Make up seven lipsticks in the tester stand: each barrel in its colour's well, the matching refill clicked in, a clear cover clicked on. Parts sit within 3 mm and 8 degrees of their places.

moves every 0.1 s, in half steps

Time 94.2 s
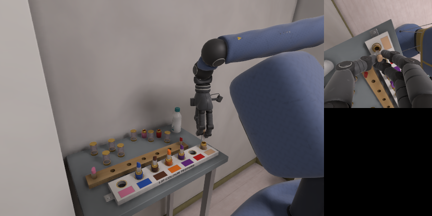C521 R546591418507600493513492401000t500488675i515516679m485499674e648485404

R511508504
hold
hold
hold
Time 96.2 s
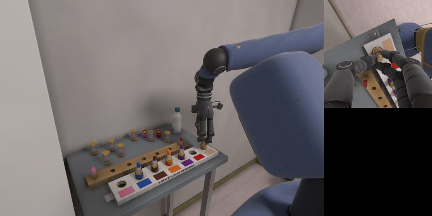C521 R548599419505599490513489401000t500488675i515516678m485499674e651491410

hold
R498502498t500515494
R498498498t500511495i500481492m500495497
Rt500504499i500493498m500498499
Rt500499500i500501500m500501500
Rt500498500i500502500m500502500
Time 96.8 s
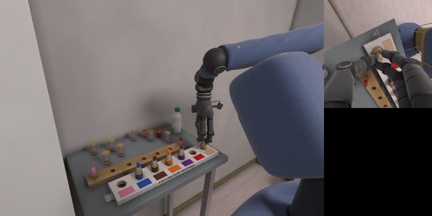C521 R547599419505599490513489401000t500486675i515518679m485500674e651490410

Rt500497500i500503500m500504500
Rt500496500i500504500m500505500
Rt500491501i500506500m500516503
Ri500504499m500516503
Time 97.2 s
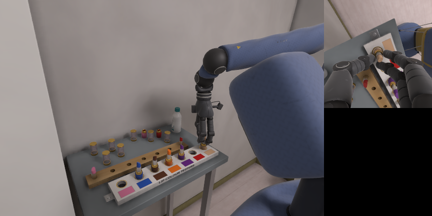C521 R547599419505599490513489401013t500480676i515522679m485509675e651491410

Rt500496501i500500499m500514503
Rm500508502
hold
Rm500503501
hold
Rt500499500
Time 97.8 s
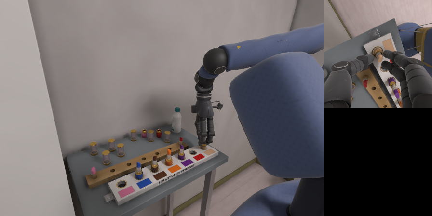C521 R547599419505599490513489401021t500478676i515521678m485521678e651491410

hold
R498494498t500495500i500504500m500505500
R499484496t500493500i500507500m500507500
R501470496i500506500
R500456498
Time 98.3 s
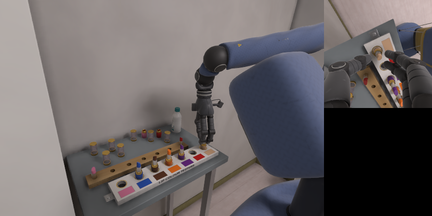C521 R547596419504599490513489401032t500472676i515527678m485526678e652490408

R494448499e500480476
R468456507502500500500e474476485
R442470516e449480501
R423488523504500501500e430486516
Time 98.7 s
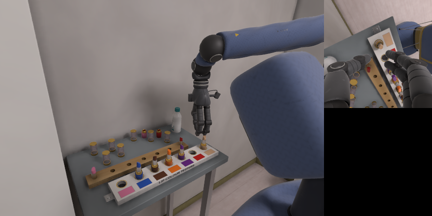C521 R543588420504599491513490401035t500471676i515528678m485528678e646485405

R414500528e423492523
R410506527506500503500e421496525
R410510527e423500523
R410510527506500503500e423502523
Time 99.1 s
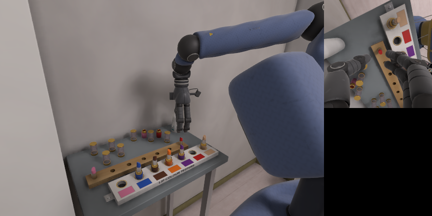C521 R522588428503600493513493401035t500470676i515528678m485528678e627482410

R410512527508502503500e423506523
R410514527507502505500e423508521
R412516527505500505500e426512519
R423514525506500503500e432514517
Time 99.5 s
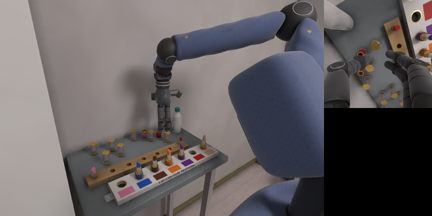C521 R504591434502600497512496401035t500470676i515528678m485528678e608483414

R434512519506500503500e443512512
R451510512505500505500e462510510
R470506507e478508508
R487500504e493506507
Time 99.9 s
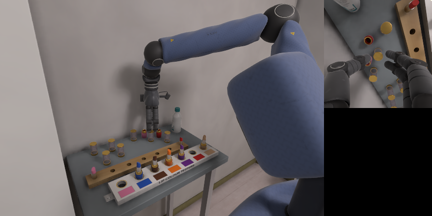C521 R491594439500600500512500401035t500470676i515528678m485528678e598485415

Re499504506
hold
hold
R499510496
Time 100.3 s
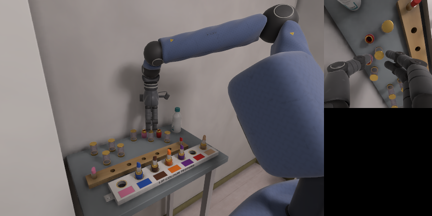C521 R490594439500600500512500401035t500470676i515528678m485528678e598485415

R501520496
R500526500
R500526500t500504500i500496500m500496500
R498522498i500495500m500495500
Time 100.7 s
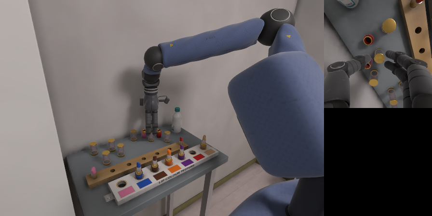C521 R490599439500600500512500401035t500471676i515528678m485528678e598488418

R499514496t500504500m500495500
Rt500504500i500495500m500495500
Rt500504500i500495500m500495500
Rt500504500i500495500m500495500
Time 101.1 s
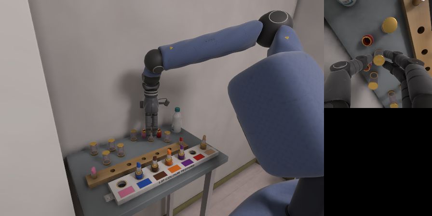C521 R490602439499600500512500401022t500476676i515521678m485521678e597489420

Rt500504500i500495500m500495500
Rt500501500i500499500m500499500
Rt500511496i500492497m500492497
Rt500521490i500485493m500484493
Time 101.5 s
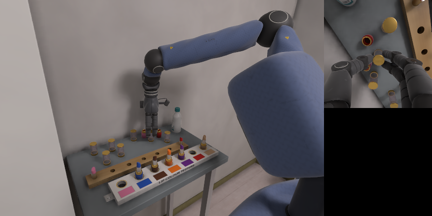C521 R490602439499600500512500401019t500477677i515519678m485519679e597489419

Rt500528486i500479490m500478490
Rt500526487i500479491
R498490498t500526488i500478491m500479491
R498482498
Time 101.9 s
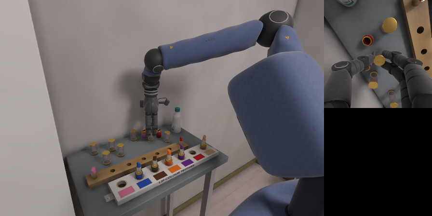C521 R490601439499600500512500401015t500480675i515519677m485518677e597488419

R500472498
R501466494
R508460479
R515456460500500498500e519478475
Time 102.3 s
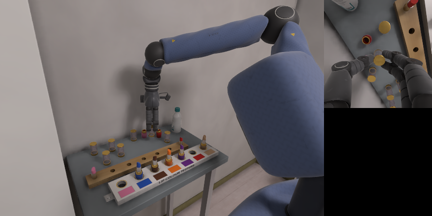C521 R491595437499600500512500401015t500480675i515519677m485518677e599486416

R526458435e529476473
R533462416498500498500e539480476
R538466409496500497500e544482479
R539466407e544484479
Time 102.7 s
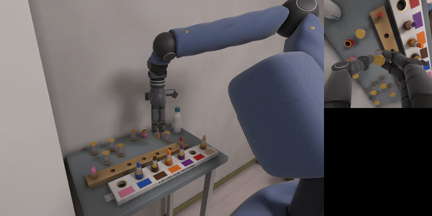C521 R499586418500600499512499401015t500480675i515519677m485518677e608480410

R539468405496500497500e544488481
R539470405e542490483
R536476411494500497500e539492487
R532484422e532496489
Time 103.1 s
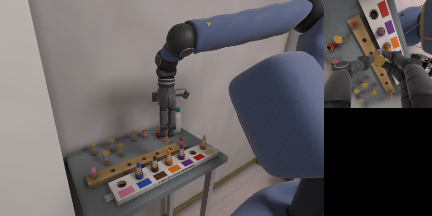C521 R507580398501600498512498401015t500480675i515519677m485518677e617477405

R522492443e523502498
R515498462496500499500e513504504
R505500481
hold
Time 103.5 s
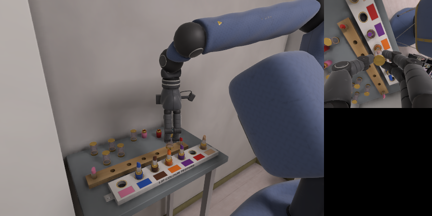C521 R510580392501600497512496401015t500480675i515519677m485518677e621477404

R498498498
hold
hold
R501502496
R501504496498500502500
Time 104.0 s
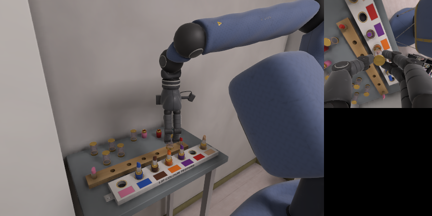C521 R510581391501600496512496401015t500480675i515519677m485518677e621477404

R500506498
R500510498500500502500
R499510496
R499510496
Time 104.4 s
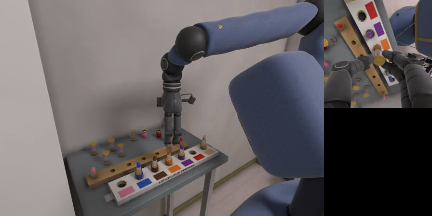C521 R510583391500600495512495401015t500480675i515519677m485518677e622479407

R498508498
R498508498
R498508498
R498510498
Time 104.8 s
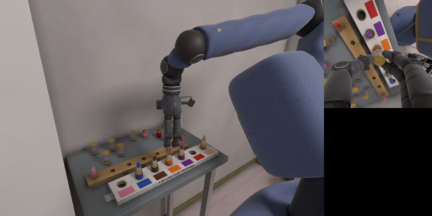C521 R510585391500600495512495401015t500480675i515519677m485518677e621480408

R500510498
R500508498
R498508498
R498510498
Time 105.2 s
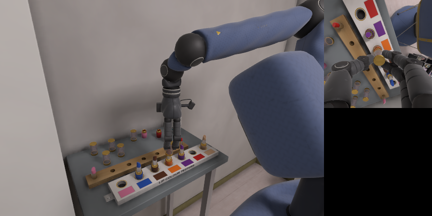C521 R510587391500600495512495401015t500480675i515519677m485518677e620481410

R498510498t500525489
R501508496
R501508496
R498508498
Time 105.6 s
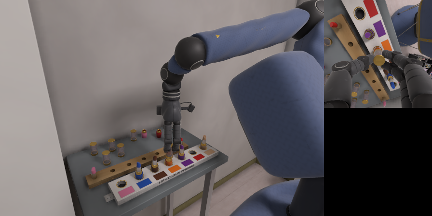C521 R510590391500600495512495401015t500480675i515519677m485518677e620482411

R498510498e500504502
R498510498
R498508498
R500508498
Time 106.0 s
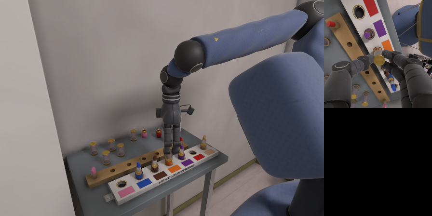C521 R510593391500600495512495401015t500480675i515519677m485518677e619482411

R500510498
R498510498
R499508496
R501512496
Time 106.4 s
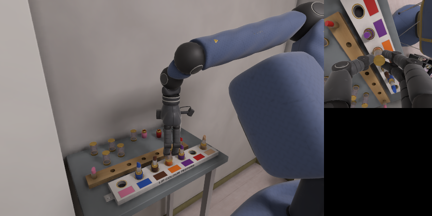C521 R510594391500600495512495401015t500480675i515519677m485517677e619483412

R500516498
R500516498
hold
hold
R501506496
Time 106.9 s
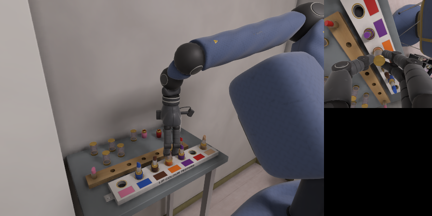C521 R510594391500600495512495401015t500480675i515518677m485517677e618484413

R501500496t500519492i500484494m500484494
R501498496t500507497i500494498m500494498
Rt500499500i500501500m500501500
Rt500498500i500502500m500502500
R500500498t500497500i500503500m500503500
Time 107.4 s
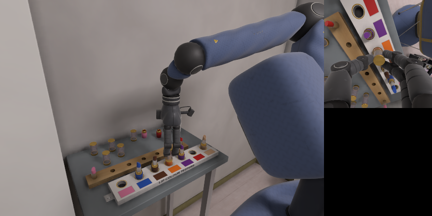C521 R510594391500600495512495401019t500478675i515520678m485519678e619483413

Rt500497500i500504500m500504500
Rt500491501i500510500m500510500
Ri500511500m500512500
Rt500494501i500510500m500512500
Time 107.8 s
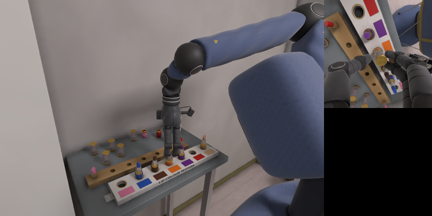C521 R510594391500600495512495401034t500471676i515528678m485527677e619484413

Ri500507500m500509500
hold
Ri500502501m500502501
Ri500500501m500499501
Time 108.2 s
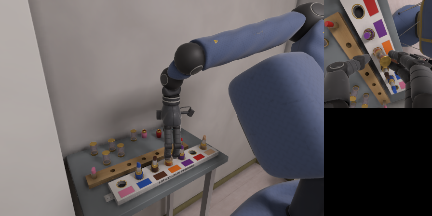C521 R510594391500600495512495401044t500469676i515535678m485536678e619484413

Ri500497500m500496500
Ri500495500m500495500
hold
Rm500497500
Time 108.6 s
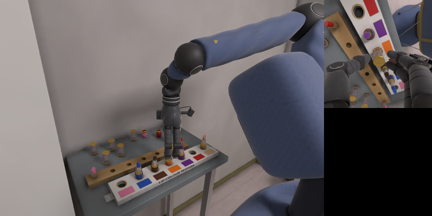C521 R510594391500600495512495401040t500469676i515531678m485532678e619484413

R498494498m500499500
R498486498t500505499i500497499m500497499
R498476498t500502500i500497500m500497500
R498468498t500504499i500497499m500497499e511486484
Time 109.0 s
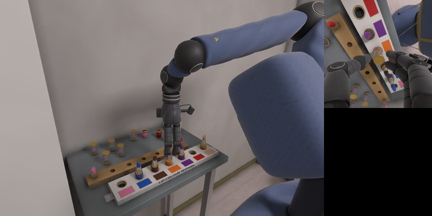C521 R510592391500600495512495401035t500472676i515529678m485529678e619483412

R497466508t500499500i500499500m500499500
R493470527502504500500
R489482551502512500500t500499501
R485492575502516498500e491504506
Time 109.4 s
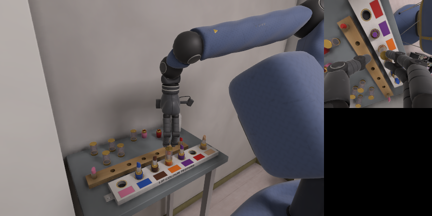C521 R509586398499600496508496400034t500471676i515527678m485528678e620481410

R481502586502518498500e482506509
R479508588504518499500e479510515
R481510588504518499500e478512519
R483512586504518501500e478514519
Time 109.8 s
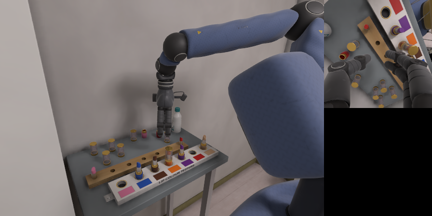C521 R505587418500600496494496400034t500471677i515528678m485528678e616483412

R481516586506520501500e476516520
R481518588506520499500e472516521
R482516582504518499500e472516521
R483516572504518501500e474518520
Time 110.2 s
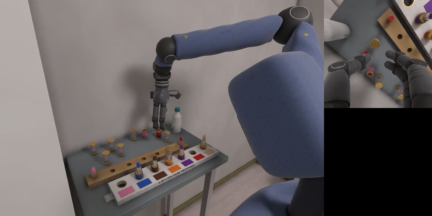C521 R502591438500600498480498402034t500471677i515528678m485528678e610486417

R488514557504518501500
R491508537504514501500
R494502521504508501500
hold
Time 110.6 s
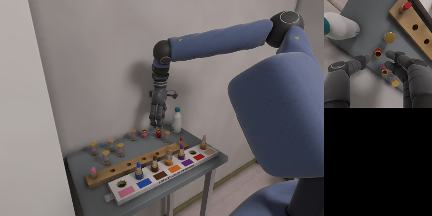C521 R500594448500600499470499405034t500471677i515528678m485528678e607489420

R498498498
hold
hold
R498512498
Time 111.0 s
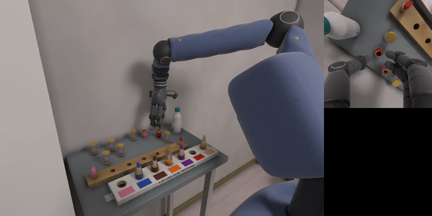C521 R500594448499600500470500405034t500471677i515528678m485528678e607489420

R500530498
R500540498
R500540498t500505500i500497501m500497501
R498532498i500496501m500496501e494514513
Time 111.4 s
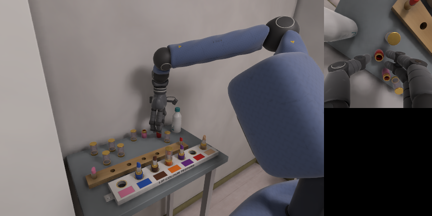C521 R500601448500600500470500405034t500471677i515528678m485528678e606493424

R498522498t500506500i500496500m500496500e494508509
R499510496t500506500i500494500m500494500e497506508
Rt500505500i500494500m500494500e499506506
Rt500505500
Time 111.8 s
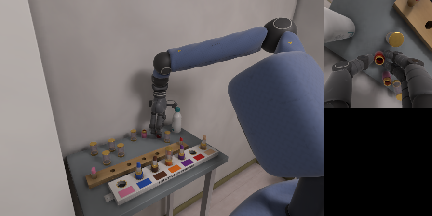C521 R500606448500600500470500405022t500478677i515522678m485523678e606493425

Rt500501500i500499500m500494500
Rt500503499i500498499m500498499
Rt500505498i500495498m500496498
Rt500509497i500493498m500495498
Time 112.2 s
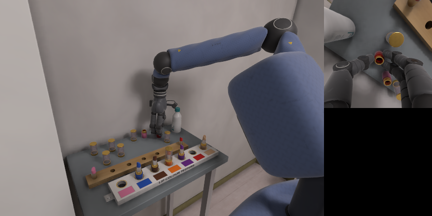C521 R500606448500600500470500405018t500480677i515520678m485520678e606493425

Rt500507497i500495498m500496498
R498494498
R498482498
R500468498t500506498
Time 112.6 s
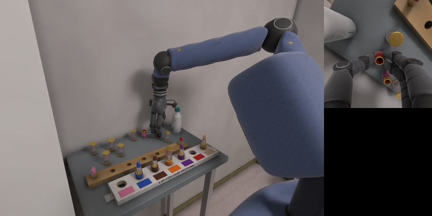C521 R500605448499600500470500405017t500481676i515520678m485520678e606493424

R501454496
R501444492
R519444475500496498500
R542452457500490498500e544474471
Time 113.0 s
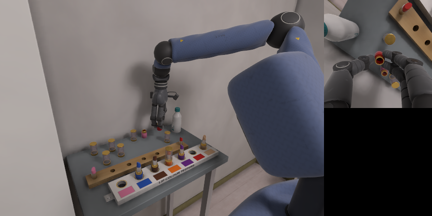C521 R502594446500600500471500404017t500481676i515520678m485520678e609488419

R560464437498484500500e566480471
R570476427496480499500e577488477
R572486423496478499500t500507498i500494499m500494499e578494481
R573492421496478499500t500508497i500493498m500494498e578498481
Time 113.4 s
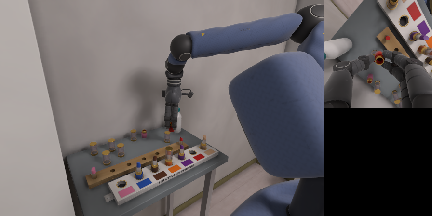C521 R517588431499600499485499401017t500481676i515520678m485520678e626485413

R573500421496476499500m500493498e578506483
R570508423496476499500e573512486
R563522432496478497500e564516495
R552534444494480497500e548520504
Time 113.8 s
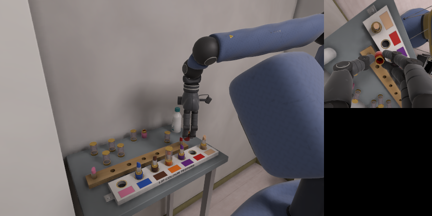C521 R532591414500600498502498400016t500481676i515520678m485520678e642486409

R531536465494482499500
R513530484496486499500
R503516494
hold
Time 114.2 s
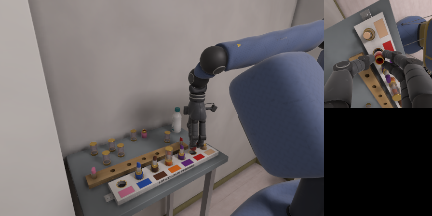C521 R536597410501600495513495401016t500481676i515520678m485520678e645489411

hold
hold
R498502498502500500500
R498504498504500503500
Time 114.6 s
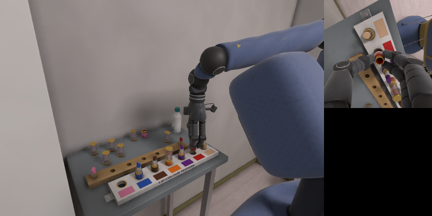C521 R536598410500600496512496401016t500481676i515520678m485520678e645489411

R498506498
R500508498
R498510498
R498508498
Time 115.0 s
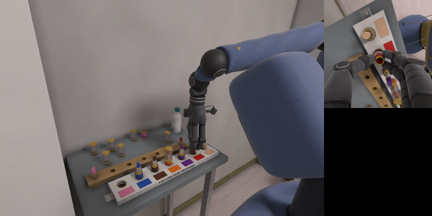C521 R536600410499600496512497401016t500481676i515520678m485520678e646490412

R498508498
R500508498
R500508498
R498508498
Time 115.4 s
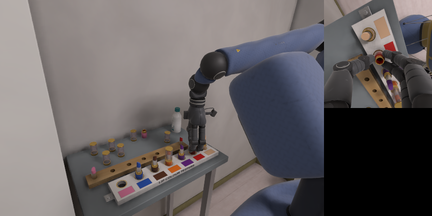C521 R536602410499600496512497401016t500481676i515520678m485520678e645491414

R498508498e499502504
R498510498e502502502
R499510496
R501506496
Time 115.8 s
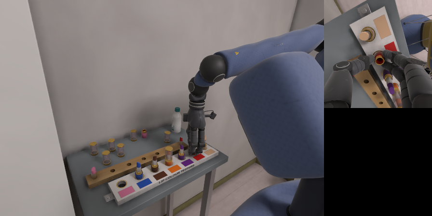C521 R536605410499600497512497401016t500481676i515520678m485520678e645492414

R500500498
R498498498
R498498498
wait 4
Rt500504499i500496499m500496499
Rt500501500i500499500m500499500
Rt500499500i500501500m500501500
Rt500498500i500503500m500503500
Rt500496500i500504500m500504500
